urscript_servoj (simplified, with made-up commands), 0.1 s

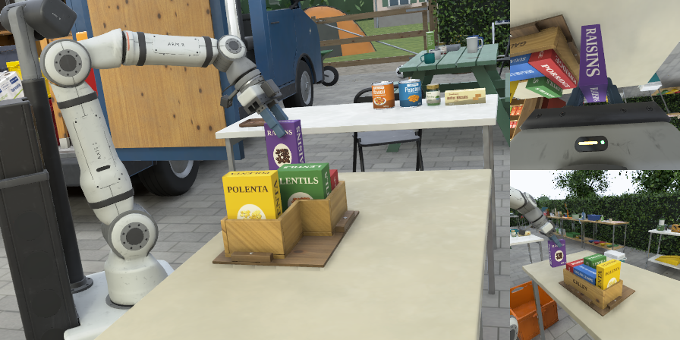R joints -1 -16 116 -30 60 61, 439 -88 183, 36 -42 -83, 76 65 0, 37. Torso joints 235. Base. Camera -139 -1410 442, 34 91 -23, 92 -37 -12
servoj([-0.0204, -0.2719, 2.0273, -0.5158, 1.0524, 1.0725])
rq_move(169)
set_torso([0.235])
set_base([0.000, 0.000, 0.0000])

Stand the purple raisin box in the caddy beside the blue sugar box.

servoj([0.0353, -0.2481, 1.9138, -0.5273, 1.1754, 1.1269])
rq_move(180)
set_base([0.000, 0.000, 0.0002])
